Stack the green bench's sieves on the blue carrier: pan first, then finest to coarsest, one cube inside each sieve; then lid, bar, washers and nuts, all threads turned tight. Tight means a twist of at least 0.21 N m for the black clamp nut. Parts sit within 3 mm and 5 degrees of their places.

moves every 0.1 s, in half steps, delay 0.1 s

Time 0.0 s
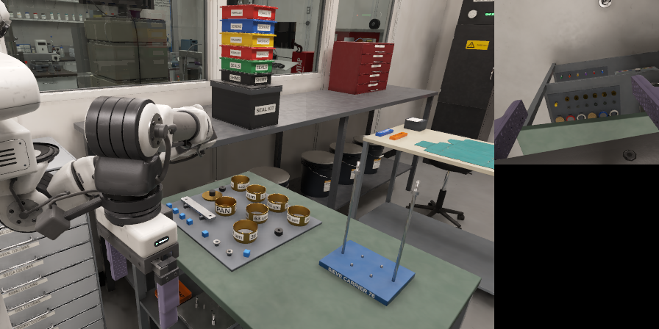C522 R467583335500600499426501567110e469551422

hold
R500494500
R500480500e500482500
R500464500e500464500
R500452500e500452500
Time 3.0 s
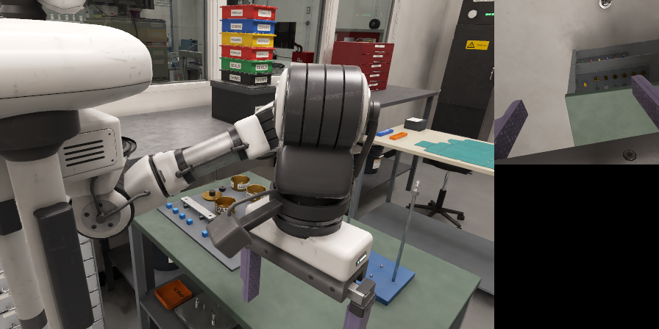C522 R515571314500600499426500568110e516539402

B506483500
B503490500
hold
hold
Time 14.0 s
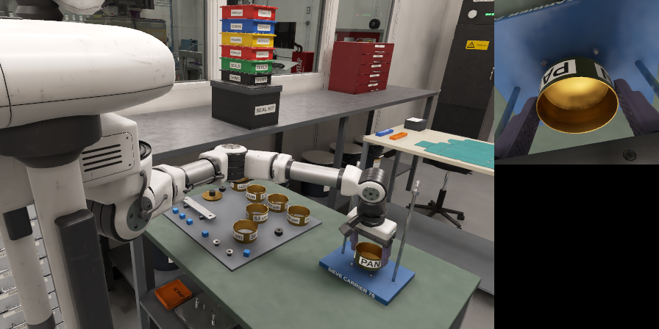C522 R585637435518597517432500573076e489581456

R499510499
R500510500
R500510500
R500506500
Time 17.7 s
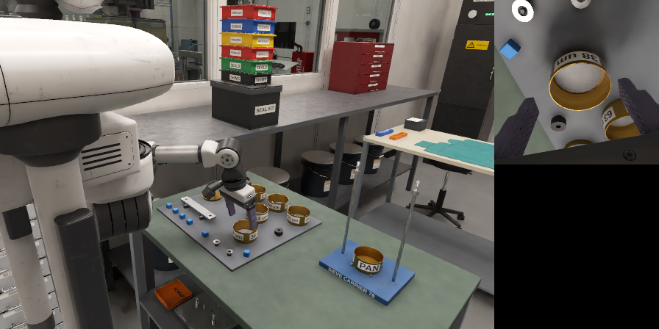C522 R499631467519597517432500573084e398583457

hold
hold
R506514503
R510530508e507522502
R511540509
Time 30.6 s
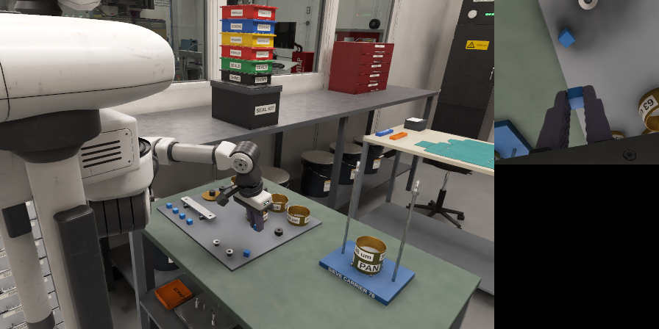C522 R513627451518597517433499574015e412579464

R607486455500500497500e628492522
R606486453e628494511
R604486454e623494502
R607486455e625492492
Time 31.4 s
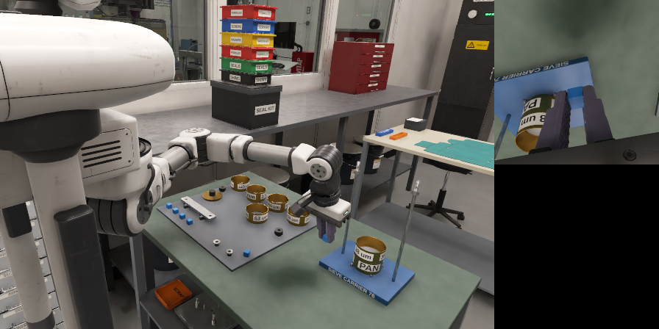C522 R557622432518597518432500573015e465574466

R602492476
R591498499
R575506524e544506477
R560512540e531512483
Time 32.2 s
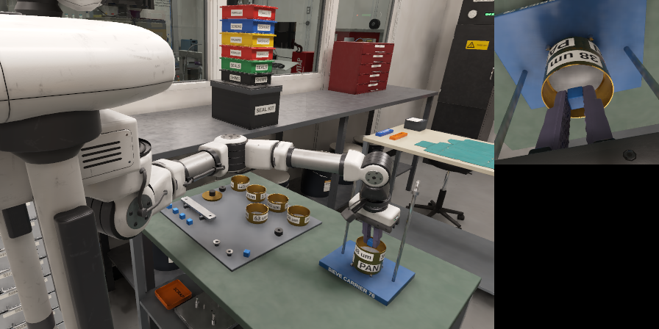C522 R585627435518597518432500573015e489574456

R500532503
R500524500
R500516500
hold
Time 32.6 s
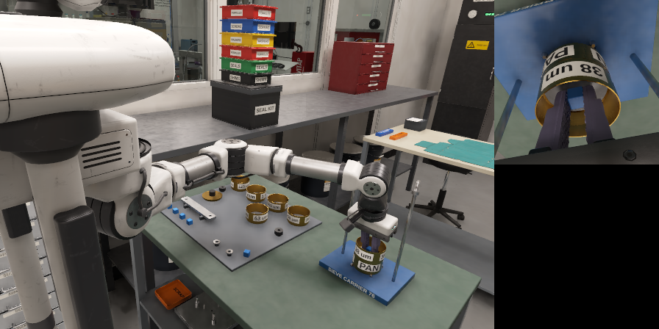C522 R585633435519597518432500573015e489577456

hold
hold
hold
R500502500500500500513
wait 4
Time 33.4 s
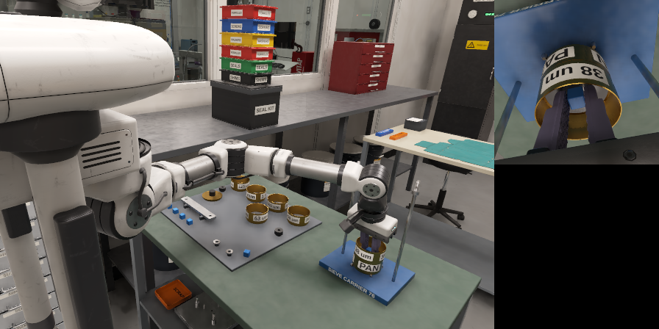C522 R585634435519597518432500573025e489577456

hold
R500486500
R500464500
R497448497
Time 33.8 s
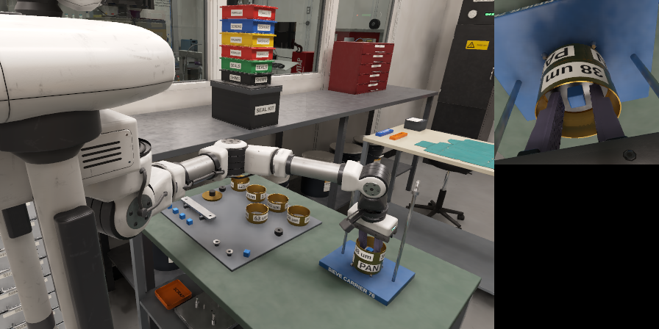C522 R585632435519597518432500573028e489577456

R492446494
R481456485
R465472470e482490510
R449486465e474504516
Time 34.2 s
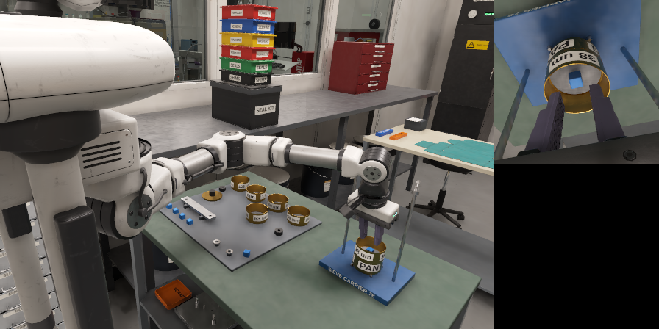C522 R582622433519597518432500573028e488572457

R435494473e462504521
R424498493
R414498521
R410500546
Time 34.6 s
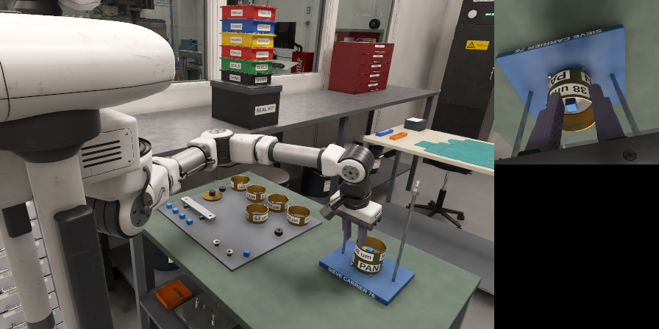C522 R569620429520596518432500573028e480572461

R410502562
R415502574e395510527
R422500581e397510520
R428500584e402508513
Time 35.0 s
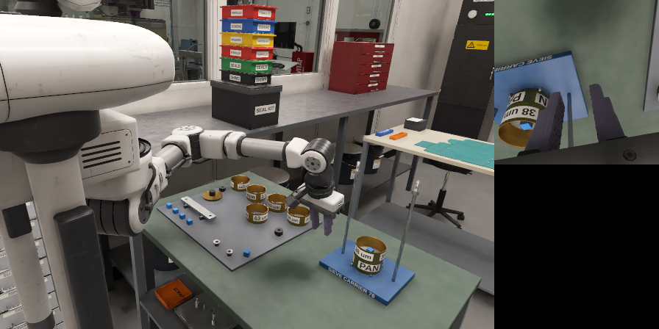C522 R550620442520596518432500573028e460573468

R429500586e403506506
R428500584499500501500e406510501
R429500586
R429502586
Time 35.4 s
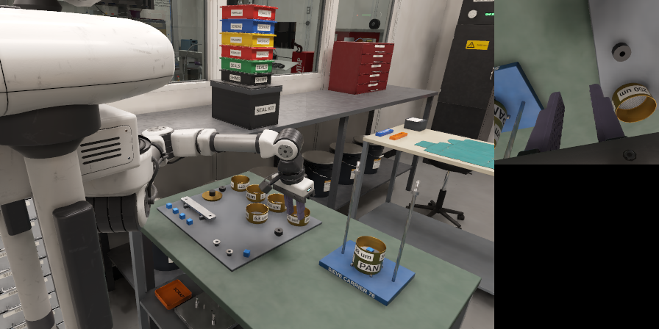C522 R535620459519597517432500574028e439574469

R430498587
R431500584
R431500584e431508484
R431502584e439510483
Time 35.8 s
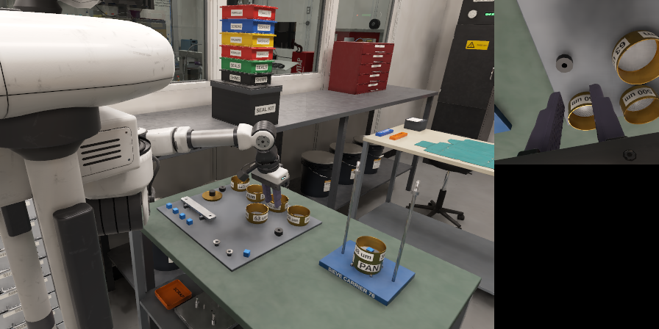C522 R520620477519597517432500574028e421575467

R433504582e443510481
R448508568e460510485
R471518545e479508492
R489522524e492508497
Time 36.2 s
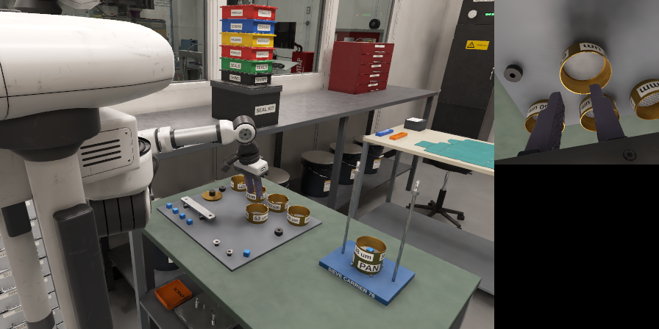C522 R508622492519597517432500573028e410577463

R495512510e496504498
R499502501e503502500
hold
hold
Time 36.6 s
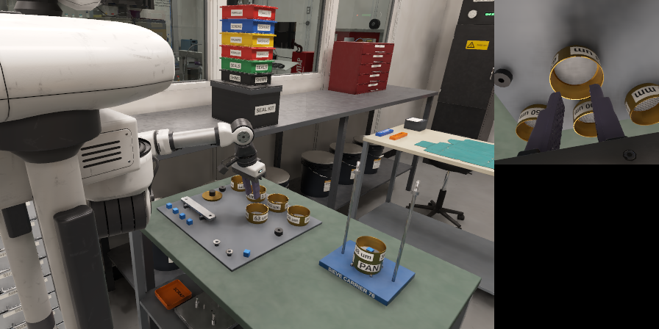C522 R507624494519597517432500573028e409579463

R501512501500500500540
R504520502500500500540
R506526503500500500540
R507524505500500500540
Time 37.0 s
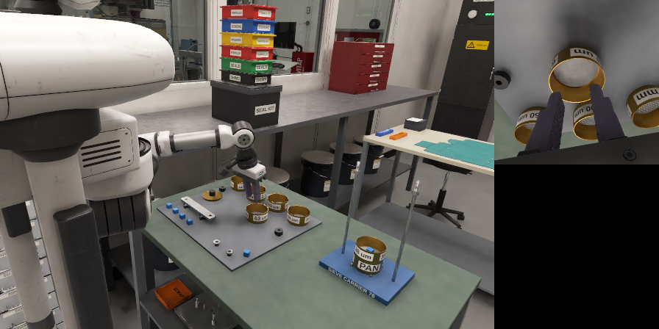C522 R507626495519597517432500573028e409580463

R504526504500500500540
R504524504500500500538
R504524504
R507524505
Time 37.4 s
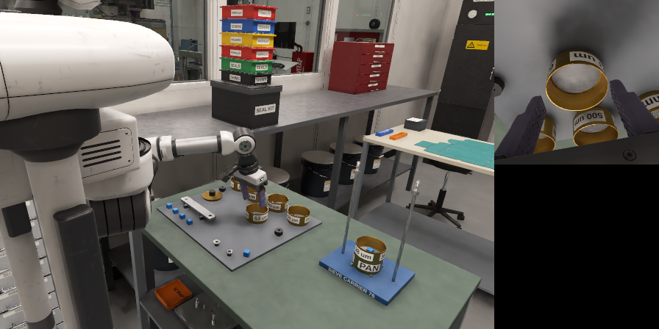C522 R508632496519597517432500573068e410582463

R506526503
R506526503
R504524504
R505524506
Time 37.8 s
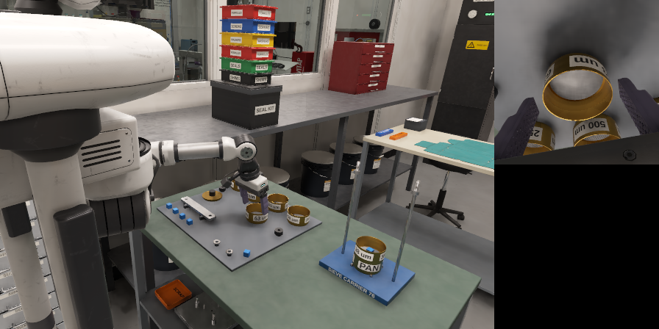C522 R510637496519597517432500573084e411584463

R505524506
R504522504
R501514501
hold
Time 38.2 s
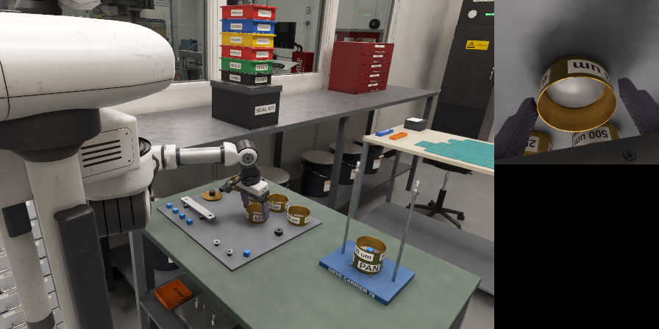C522 R510642497519597517432500573084e412586463

hold
R500500500
R500500500500500500483
hold
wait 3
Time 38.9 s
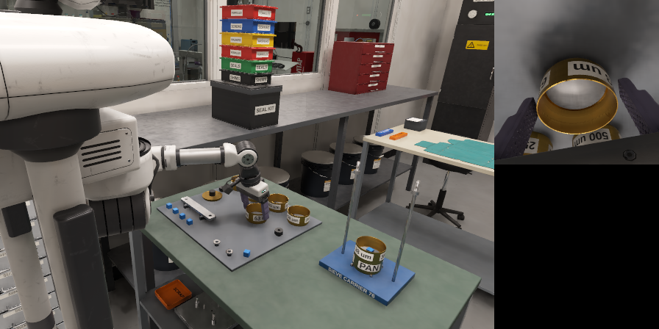C522 R510642497519597517432500573078e412587463

hold
R500496500
R500474500
R501450499e504482504
R506436495
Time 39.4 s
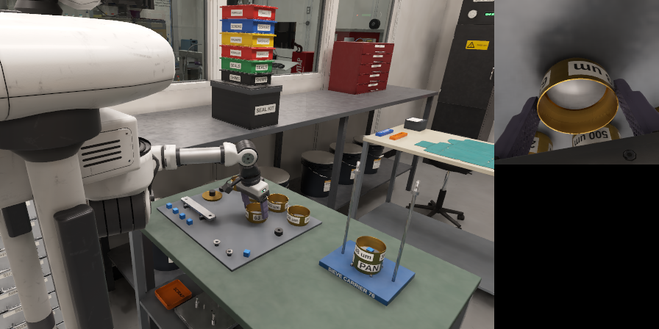C522 R510640497519597517432500573076e412586463

R511436485
R523450469
R535468449
R549482429
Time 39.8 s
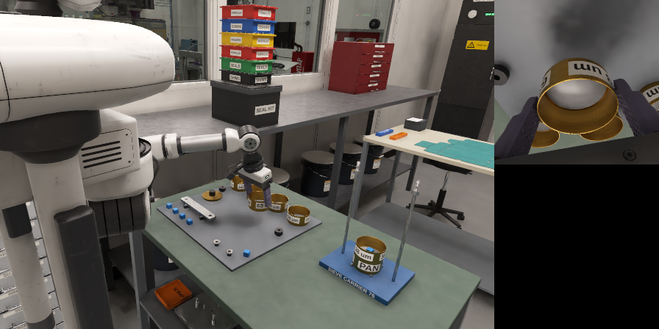C522 R513628494519597517432500573076e414580464

R558486418e550494514
R563488411e559494514
R563488411500500500500e563494513
R563486411e572488511
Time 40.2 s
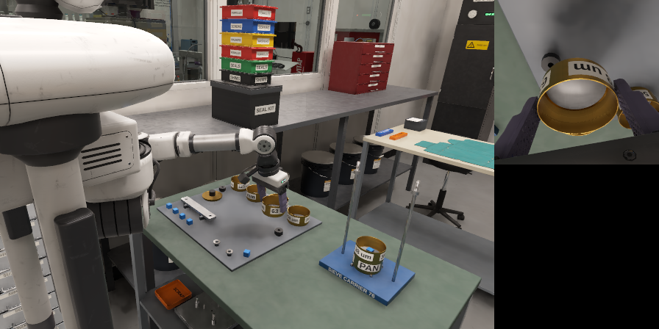C522 R524625478519597517432500573076e424578467

R563486411e575492508
R563486411e585490504
R563486411e585490502
R563486411e591490496
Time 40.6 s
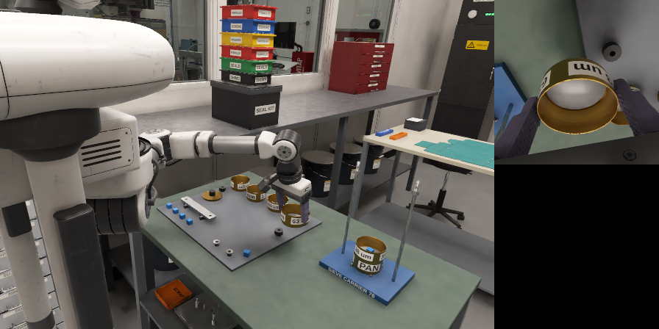C522 R538622460519597518432500573076e440576469

R564484413
R565488414
R571488417
R579486426
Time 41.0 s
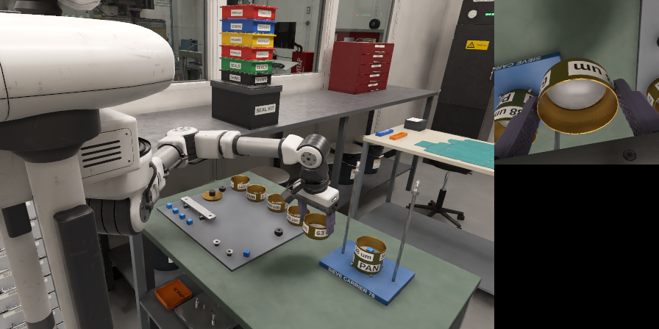C522 R552619442518597517432500573076e459573468

R585484436e601488466
R587486456e593492462
R585490480e574494466
R576492510e555496472
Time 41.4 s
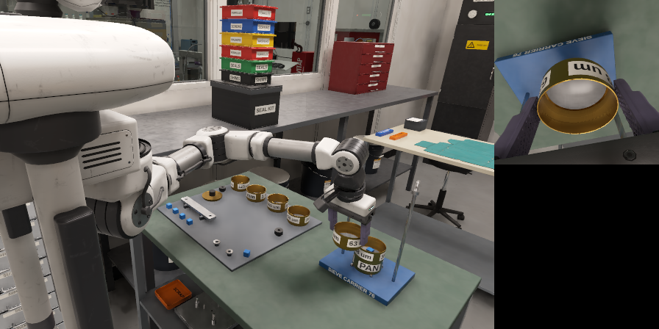C522 R569616428518597517432500573076e480571461

R565496530
R549502537
R534510531
R517514519
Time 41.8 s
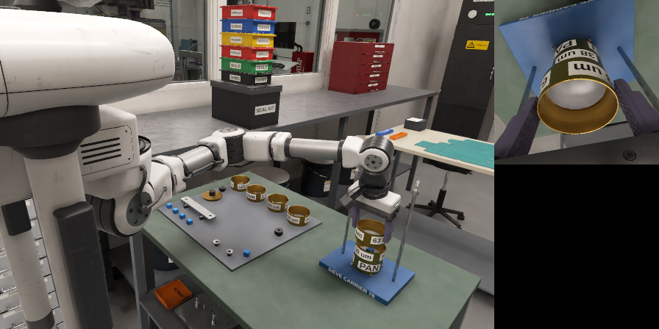C522 R582616432518597517432500573076e489570456

R507518510501500499500
hold
hold
hold
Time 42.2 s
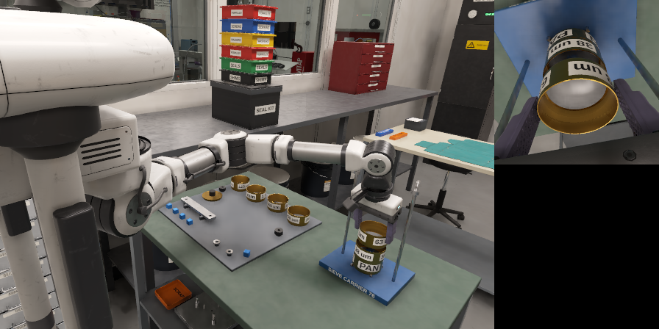C522 R585619435518597518432500573076e490571456

R500500500
hold
R499502499
R499506499
R497510497
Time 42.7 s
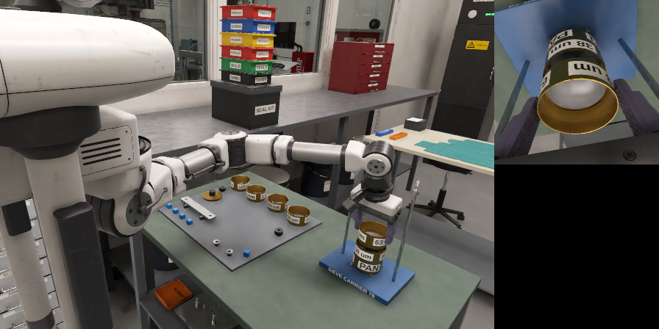C522 R585619435519597518432500573076e490571456

R499512499
R500510500
R500510500
R499510499
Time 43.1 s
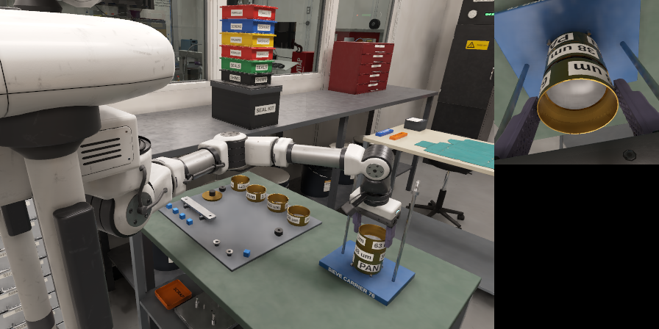C522 R585622435519597518432500573076e489572456

R499508499
R500504500
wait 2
R500504500500500500510
R500504500500500500508
hold
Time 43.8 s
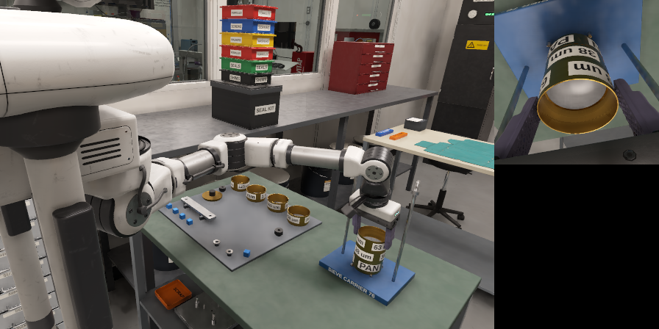C522 R585623435519597517432500573076e489573456

hold
hold
R500498500
R494496497
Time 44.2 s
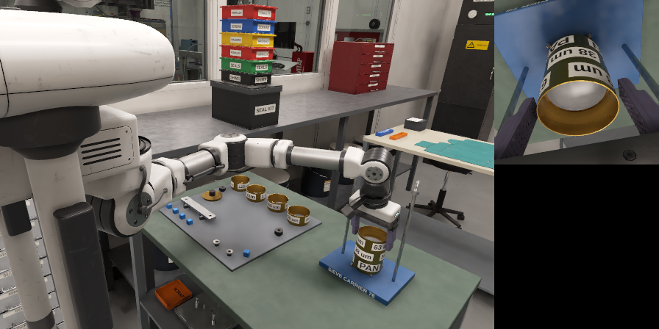C522 R585624435519597517432500573084e489573456

R478490482
R461488465
R442492453
R426500454500498503500
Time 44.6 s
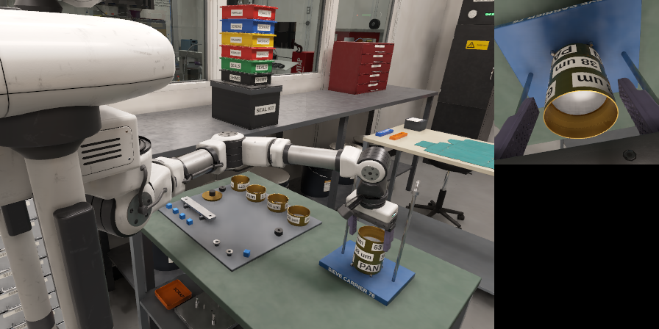C522 R581622431519597517432500573084e487572457

R411506470500492503500e452510524
R398508492500486500500e433514531
R390512513500482500500e413518535
R385514528499480501500
